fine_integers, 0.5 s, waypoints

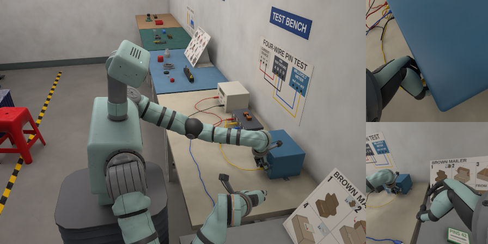R 419 -251 1055, 12 78 -61, 99 -15 0, 17, tips 14 19 90, 14 60 91, 6 37 62. L 647 50 850, 28 -39 -88, 6 -90 42, 3, tips 13 -27 90, 16 -46 92, 5 -38 53. Base. Camera 97 -833 1709, 16 84 -52, 98 -20 -1
41857,-25057,105478,-18216,-15579,-8946,1726,1404,1863,9008,1440,5996,9148,564,3702,6184,64653,4963,84984,26863,1604,3613,257,1341,-2696,8967,1577,-4620,9243,542,-3806,5253,0,0,0

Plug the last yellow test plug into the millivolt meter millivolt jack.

41873,-25052,105484,-18218,-15579,-8940,1741,1408,1859,9001,1437,6001,9144,565,3716,6147,63150,5135,86436,26868,470,3613,632,1329,-2404,8962,1546,-4950,9209,541,-3806,5188,-11,1,1
